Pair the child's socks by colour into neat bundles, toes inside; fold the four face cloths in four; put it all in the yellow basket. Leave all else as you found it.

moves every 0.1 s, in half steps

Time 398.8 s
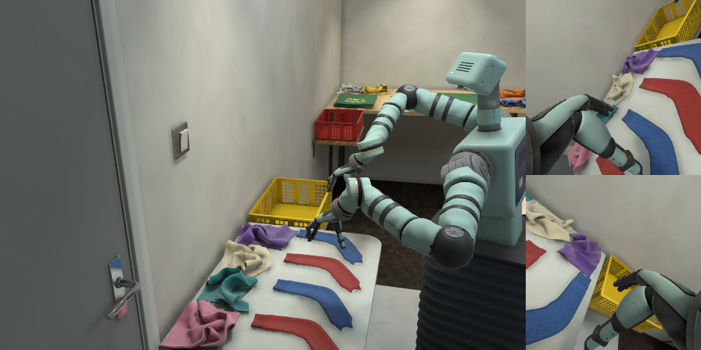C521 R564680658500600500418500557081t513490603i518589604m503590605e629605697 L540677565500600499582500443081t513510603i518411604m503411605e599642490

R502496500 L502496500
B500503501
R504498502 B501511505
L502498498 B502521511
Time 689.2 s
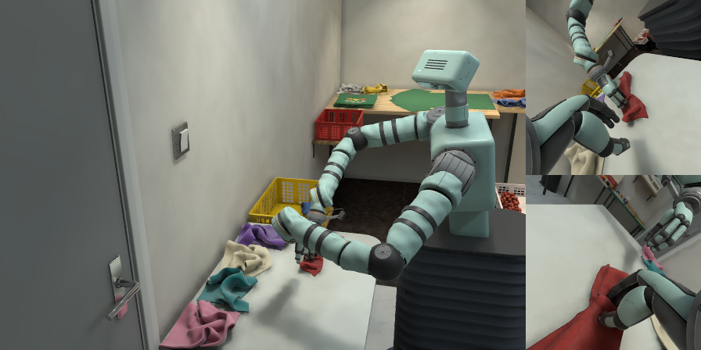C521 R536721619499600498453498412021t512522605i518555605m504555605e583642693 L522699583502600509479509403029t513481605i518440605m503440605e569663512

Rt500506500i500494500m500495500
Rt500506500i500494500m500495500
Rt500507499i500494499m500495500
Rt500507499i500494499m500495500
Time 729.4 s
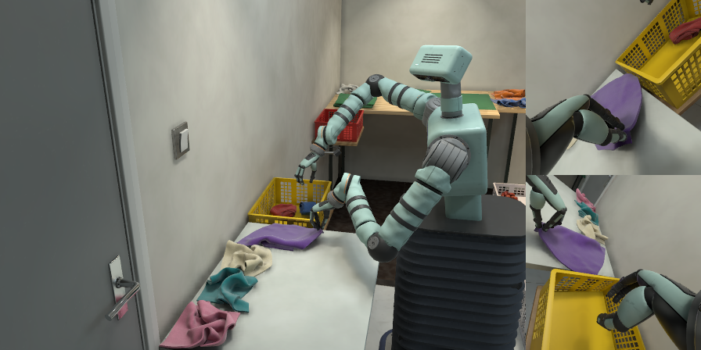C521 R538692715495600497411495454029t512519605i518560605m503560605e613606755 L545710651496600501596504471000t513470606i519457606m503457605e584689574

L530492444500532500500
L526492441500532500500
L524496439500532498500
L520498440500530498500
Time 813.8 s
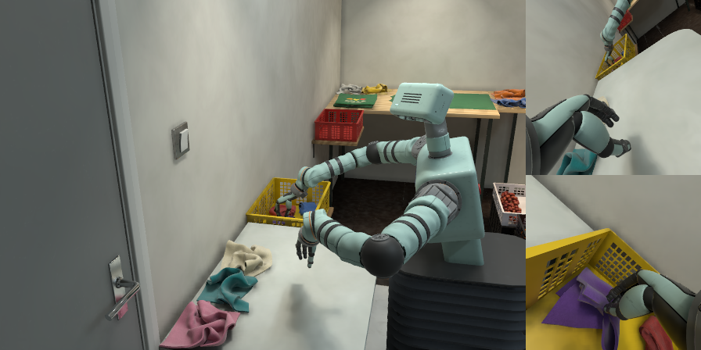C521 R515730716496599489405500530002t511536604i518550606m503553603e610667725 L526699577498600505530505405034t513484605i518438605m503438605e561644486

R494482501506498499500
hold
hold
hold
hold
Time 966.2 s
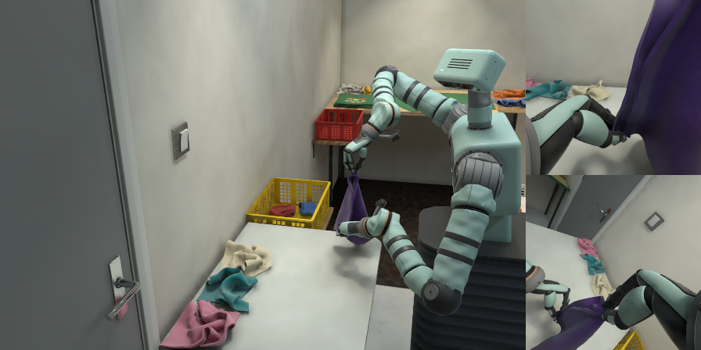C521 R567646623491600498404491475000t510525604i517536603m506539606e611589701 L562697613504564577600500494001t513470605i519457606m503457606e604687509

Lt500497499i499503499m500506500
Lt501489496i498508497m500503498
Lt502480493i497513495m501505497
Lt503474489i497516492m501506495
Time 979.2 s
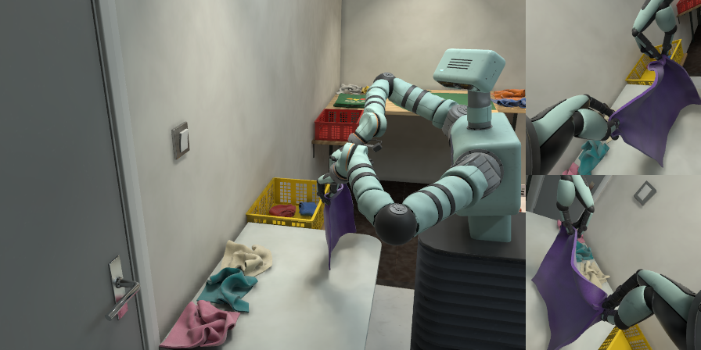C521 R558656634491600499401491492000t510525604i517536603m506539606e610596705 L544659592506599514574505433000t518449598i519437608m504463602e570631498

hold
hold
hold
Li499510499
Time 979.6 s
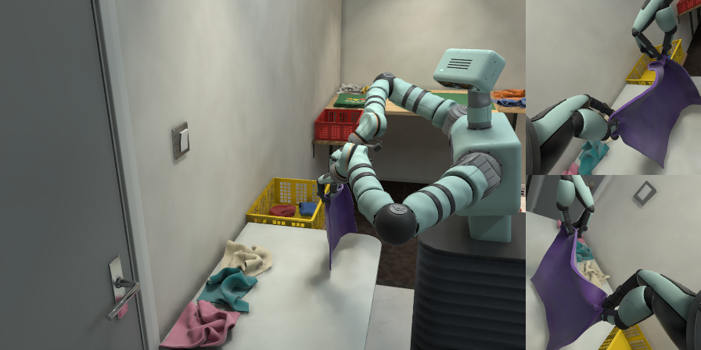C521 R558656634491600499401491492000t510525604i517536603m506539606e610596705 L544659592506599514574505433000t518449598i519437608m504463602e570631498

hold
hold
hold
hold
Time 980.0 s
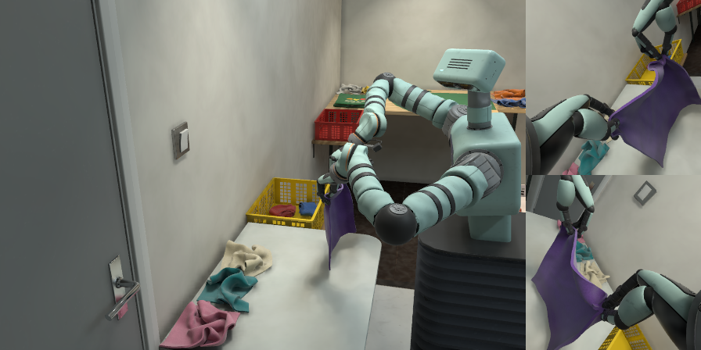C521 R558656634491600499401491492000t510525604i517536603m506539606e610596705 L544659592506599514574505433000t518449598i519437608m504463602e570631498

hold
hold
hold
hold
hold
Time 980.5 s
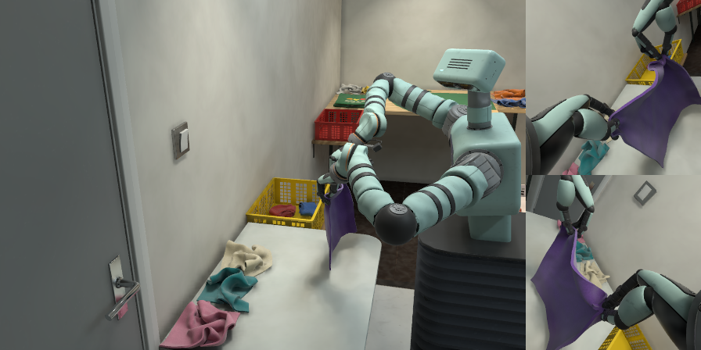C521 R558656634491600499401491492000t510525604i517536603m506539606e610596705 L544659592506599514574505433000t518449598i519437608m504463602e570631498

hold
hold
R500506504500498500500 L502498498498500502500
R499516508 L502498496496500504500
R495526513500496500500 L500500496496500504500
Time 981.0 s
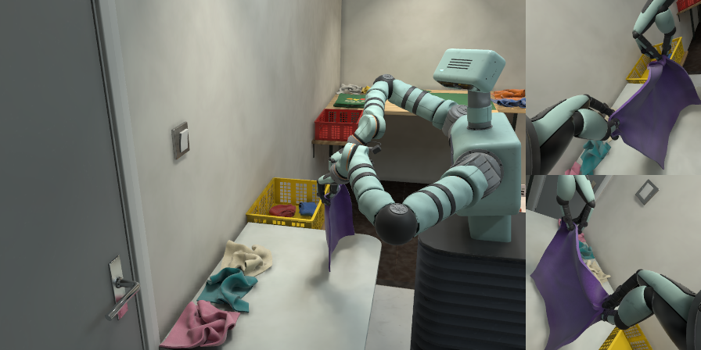C521 R557659635492600499401492490000t510525604i517536603m506539606e610598706 L544659591504599512574505433000t518449598i519437608m504463602e570631498

R492532515500494500500e499526508 L496504496494500505500
R485534514500494500500e496524504 L492512499493500507500
R479534512e495532507 L488518503491500509500
R477536510e492532505 L481526508491500509500
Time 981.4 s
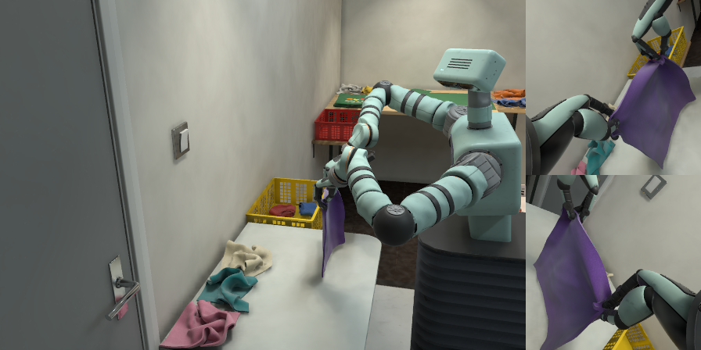C521 R553667638492600499401492487000t510525604i517536603m506539606e610604707 L541663591499600506574505433000t518449598i519437608m504463602e570633500

R475534509 L471532511493500507500
R473532509 L467534512494500505500
R473530509 L469532511
R473528511 L471532509
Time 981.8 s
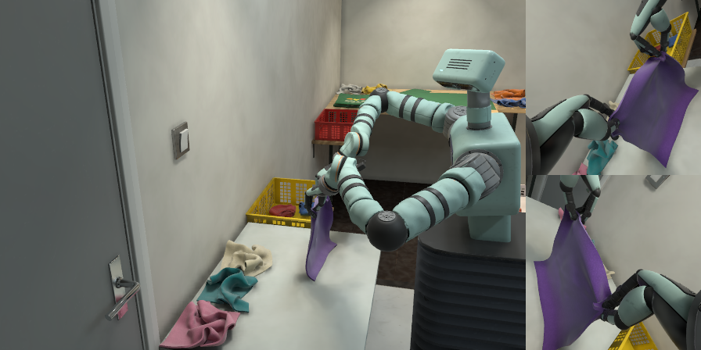C521 R546675640492600499401492487000t510525604i517536603m506539606e607610707 L533671594496600503574505433000t518449598i519437608m504463602e568638504

R473528511 L469532509
R473530509 L469532511
R473530509 L469532511
R473530511 L469530511
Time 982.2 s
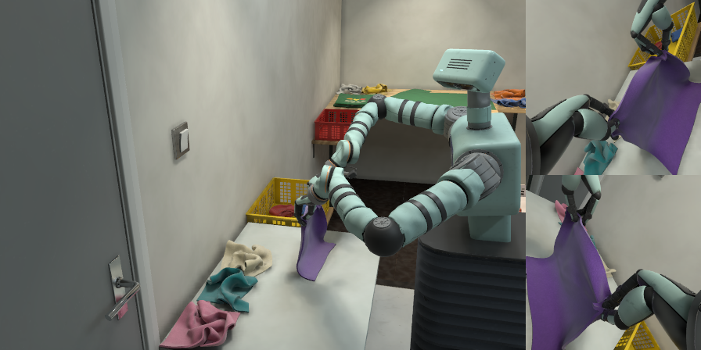C521 R539682642492600499401492487000t510525604i517536603m506539606e605616705 L526679596497600503574505433000t518449598i519437608m504463602e567644508

R473528511 L469530511
R473528509 L467530512
R471528509 L467530510
R471530509 L469530509
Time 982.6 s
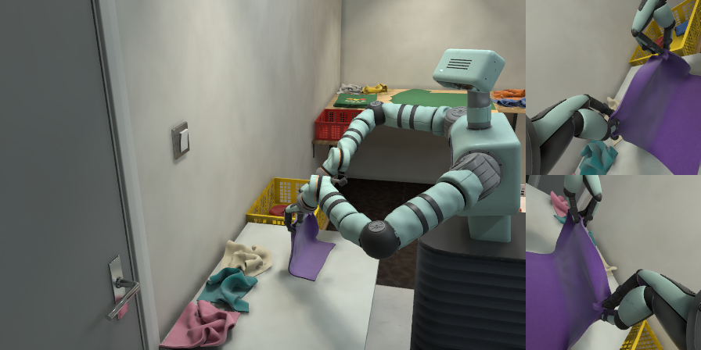C521 R532690644492600499401492487000t510525604i517536603m506539606e603621703 L518686598497600503574505433000t518449598i519437608m504463602e566649513

R469530511 L469530511
R469528511 L467530512
R471528511 L469528511
R473526509e488518479 L471526511
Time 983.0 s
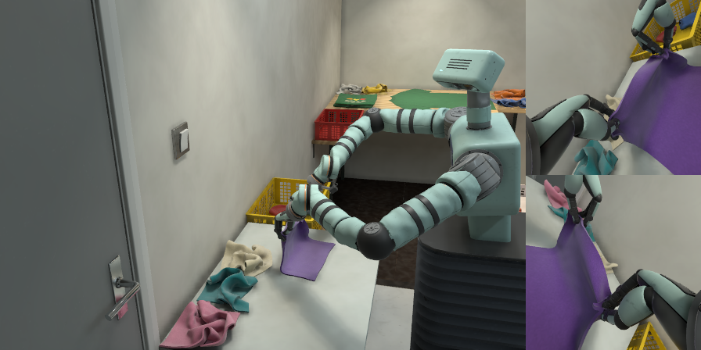C521 R525697647492600499401492487000t510525604i517536603m506539606e601626700 L510694601497600503574504433000t518449598i519437608m504463602e565652518

R475522509 L473522509
R481516508500500502500 L481518506
R488512505 L486512505
R494504503 L494504503
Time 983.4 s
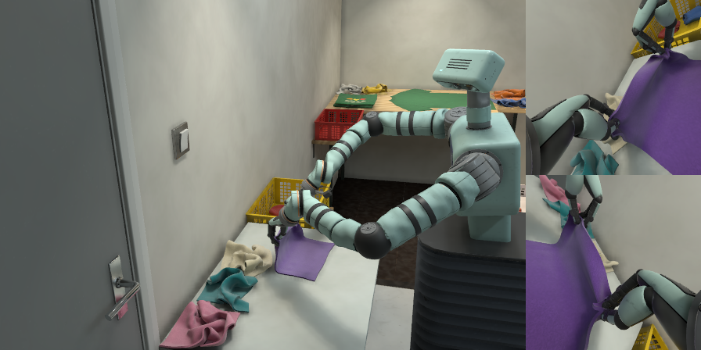C521 R521701648492600499401492487000t510525604i517536603m506539606e600629697 L506698602496600503574505433000t518449598i519437608m504463602e564654523

hold
hold
hold
R512494501 L512492499
R524492499 L520488498
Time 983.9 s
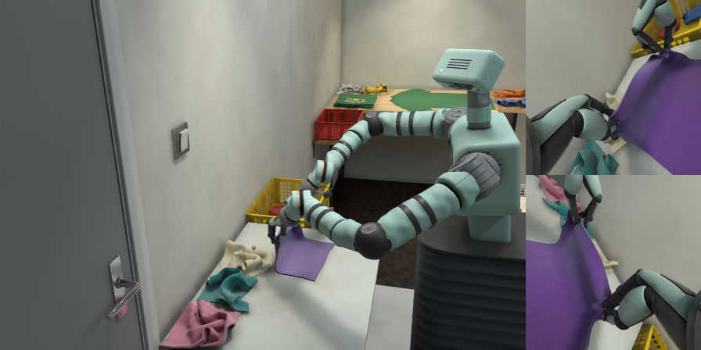C521 R521701648491600499401491487000t510525604i517536603m506539606e600629697 L506698602496600503574505433000t518449598i519437608m504463602e564654522

R532492499 L528488495
R538494496 L535490492
R539498492 L541496488
R541504488 L545504485
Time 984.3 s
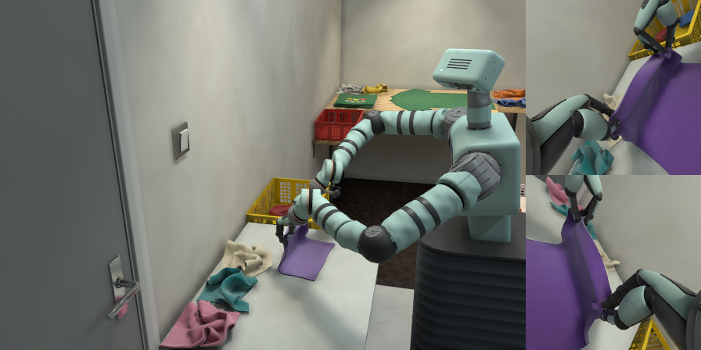C521 R529700647491600499401491487000t510525604i517536603m506539606e602629701 L514697600496600503574505433000t518449598i519437608m504463602e566655517

R539510486 L542510483
R535514484 L542518481
R535518486e502514500 L540522482
R533520486e502514500 L537522484
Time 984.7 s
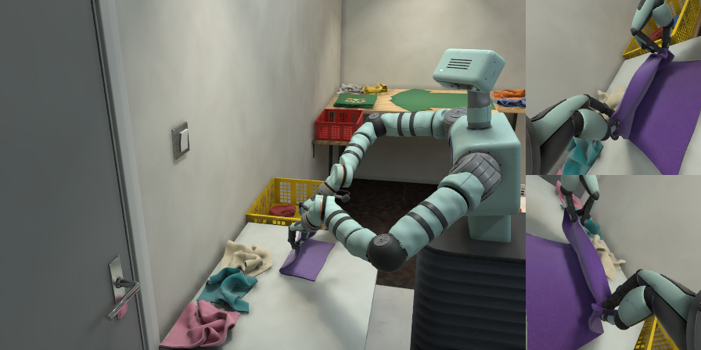C521 R536704644491600499401491487000t510525604i517536603m506539606e604632703 L523701596496600503574505433000t518449598i519437608m504463602e571657511

R529522489 L533522488
R525520491 L527522489
R519516494 L521520492
R514514497 L517514494
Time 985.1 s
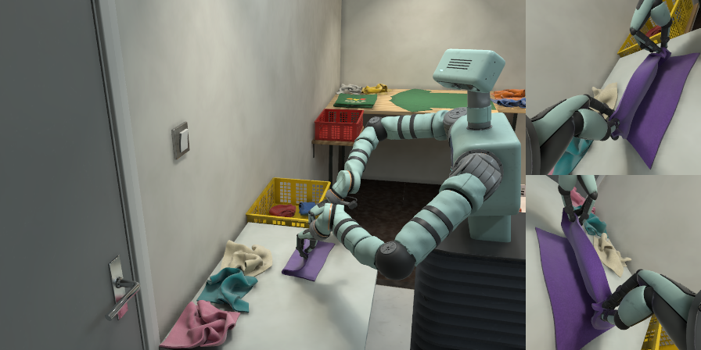C521 R541709641491600499401491487000t510525604i517536603m506539606e605637703 L528706594496600503574505433000t518449598i519437608m504463602e575660508

R508506497 L510508497
L504500500
hold
hold
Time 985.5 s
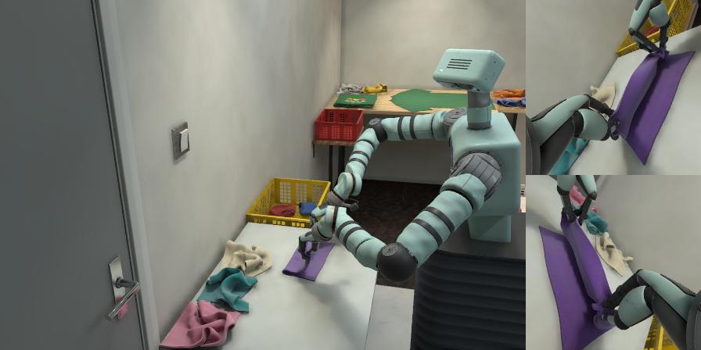C521 R542710641491600499401491487000t510525604i517536603m506539606e605638703 L529708593496600503574505433000t518449598i519437608m504463602e575661507

R498490504 L496488502
R493482507 L488480505
R487476507 L483472508
R481472510 L477468510
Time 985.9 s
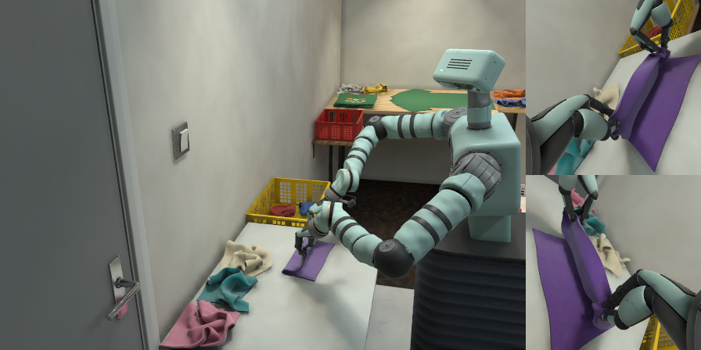C521 R540706642491600499401491487000t510525604i517536603m506539606e605635703 L526704595496600503574505433000t518449598i519437608m504463602e573659509

R477472512 L471468513
R475474513 L469470513
R473480513 L467478514
R471486515e491484489 L465486516
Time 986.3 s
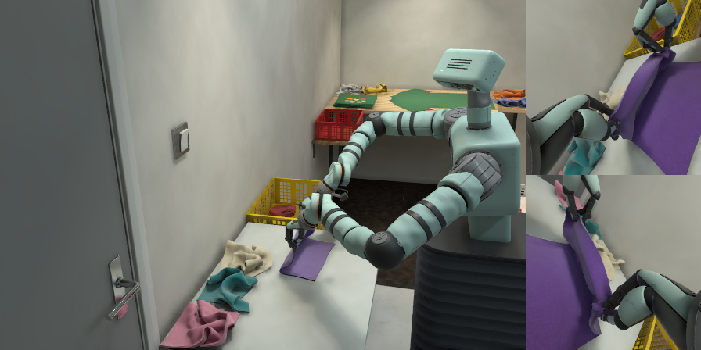C521 R533702645492600499401492487000t510525604i517536603m506539606e604631703 L518699598496600503574505432000t518449598i519437608m504463602e569656513

R469492515 L463490516
R469496515 L461494516
R469498513 L463498516
R471498513 L467498514
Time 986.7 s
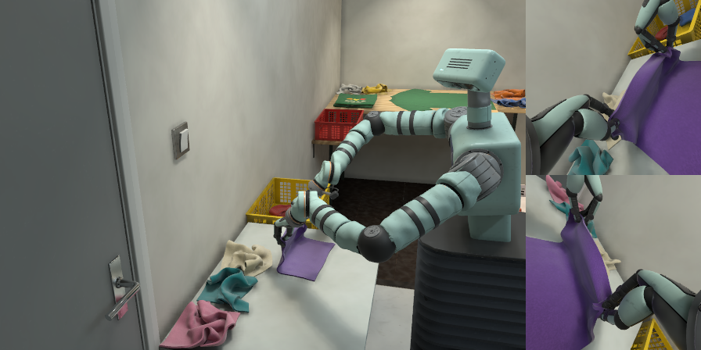C521 R526702648492600499401492487000t510525604i517536603m506539606e602630700 L510699601497600503574505432000t518449598i519437608m504463602e566655520

R479500510 L473496511
R485498508 L483496510
R492498505 L492496505
hold
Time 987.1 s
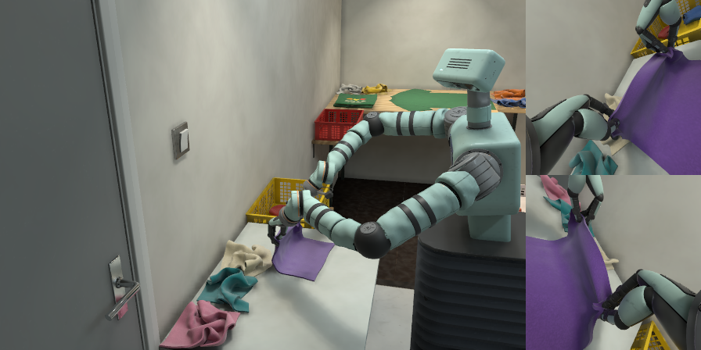C521 R522702650492600499401491487000t510525604i517536603m506539606e601630698 L506699603496600503574505433000t518449598i519437608m504463602e564655523

hold
hold
hold
R512496497 L510498497
R519496494 L519498492
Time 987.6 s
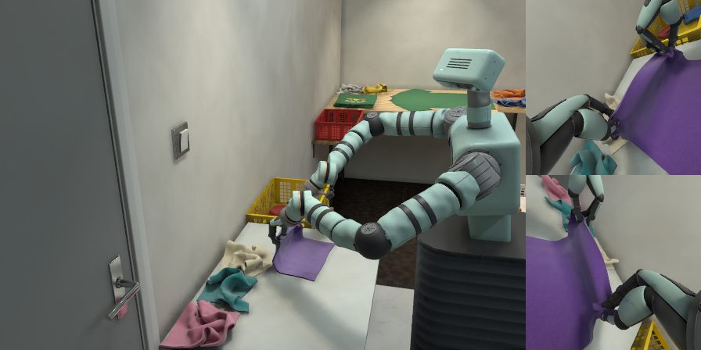C521 R524702649491600499401491487000t510525604i517536603m506539606e601630699 L507699603496600503574505433000t518449598i519437608m504463602e564655523

R525498491 L527498489
R531500489 L533500486
R535502488 L537504486
R535504486 L539506486
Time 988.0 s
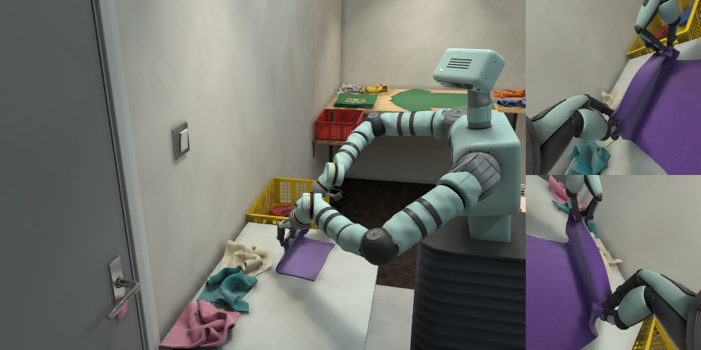C521 R530703646491600499401491487000t510525604i517536603m506539606e603631701 L514700599496600503574505433000t518449598i519437608m504463602e567656518

R533508486e502506504 L537510486
R531514489 L535516486
R529518489 L533522486
R527522491 L533526488
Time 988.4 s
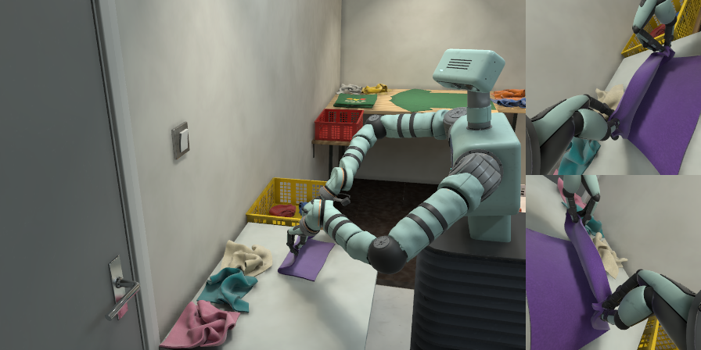C521 R536707644491600499401491487000t510525604i517536603m506539606e604634702 L521705596496600503574505433000t518449598i519437608m504463602e571659512

R527524491 L531528489
R527522491 L529528489
R523520492 L527526489
R519520494 L523524492
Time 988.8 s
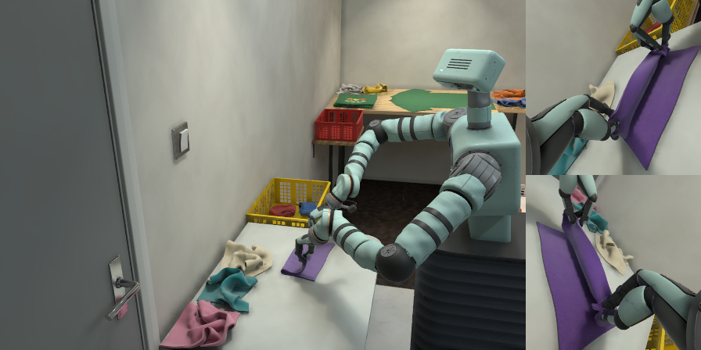C521 R541713642491600499401491487000t510525604i517536603m506539606e605639702 L527711594496600503574505433000t518449598i519437608m504463602e575663509

R515516494 L517520494
R512510495 L514514497
R508504497 L508504497
hold
